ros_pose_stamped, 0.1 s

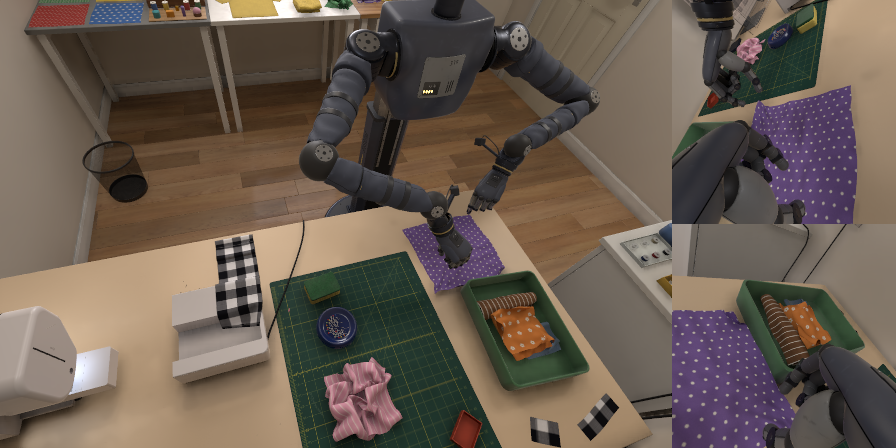R 517 -48 852, -5 9 -99, 81 59 1, 21, tips 15 22 124, 15 72 125, 6 44 74, -10 40 66, -21 39 59. L 363 116 862, 2 0 -100, -58 81 -1, 22, tips 15 -21 124, 15 -72 126, 6 -44 74, -10 -41 66, -21 -39 60. Base. Camera 874 -573 1677, -54 23 -81, 28 96 8
right_pose: {position: {x: 0.5166, y: -0.0483, z: 0.8518}, orientation: {x: -0.453, y: -0.890, z: -0.028, w: 0.043}}
right_gripper: {position: 0.0213}
right_thumb: {thumb_x: 0.0152, thumb_y: 0.0216, thumb_z: 0.1244}
right_index: {index_x: 0.0152, index_y: 0.0721, index_z: 0.1253}
right_middle: {middle_x: 0.0065, middle_y: 0.0436, middle_z: 0.0743}
right_ring: {ring_x: -0.0099, ring_y: 0.0400, ring_z: 0.0660}
right_little: {little_x: -0.0212, little_y: 0.0390, little_z: 0.0592}
left_pose: {position: {x: 0.3630, y: 0.1159, z: 0.8617}, orientation: {x: -0.306, y: 0.952, z: -0.002, w: 0.012}}
left_gripper: {position: 0.0216}
left_thumb: {thumb_x: 0.0152, thumb_y: -0.0214, thumb_z: 0.1244}
left_index: {index_x: 0.0151, index_y: -0.0723, index_z: 0.1258}
left_middle: {middle_x: 0.0063, middle_y: -0.0436, middle_z: 0.0742}
left_ring: {ring_x: -0.0097, ring_y: -0.0405, ring_z: 0.0659}
left_little: {little_x: -0.0214, little_y: -0.0388, little_z: 0.0598}
base: {forward: 0.0000, left: 0.0000, turn_left: 0.000}

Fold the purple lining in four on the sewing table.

right_pose: {position: {x: 0.5115, y: -0.0435, z: 0.8517}, orientation: {x: -0.438, y: -0.898, z: -0.023, w: 0.045}}
right_gripper: {position: 0.0211}
right_thumb: {thumb_x: 0.0152, thumb_y: 0.0217, thumb_z: 0.1244}
right_index: {index_x: 0.0151, index_y: 0.0718, index_z: 0.1253}
right_middle: {middle_x: 0.0064, middle_y: 0.0431, middle_z: 0.0744}
right_ring: {ring_x: -0.0100, ring_y: 0.0401, ring_z: 0.0653}
right_little: {little_x: -0.0209, little_y: 0.0390, little_z: 0.0592}
left_pose: {position: {x: 0.3566, y: 0.1136, z: 0.8616}, orientation: {x: -0.290, y: 0.957, z: 0.000, w: 0.006}}
left_gripper: {position: 0.0213}
left_thumb: {thumb_x: 0.0154, thumb_y: -0.0218, thumb_z: 0.1240}
left_index: {index_x: 0.0150, index_y: -0.0720, index_z: 0.1258}
left_middle: {middle_x: 0.0063, middle_y: -0.0438, middle_z: 0.0737}
left_ring: {ring_x: -0.0098, ring_y: -0.0408, ring_z: 0.0662}
left_little: {little_x: -0.0212, little_y: -0.0388, little_z: 0.0599}
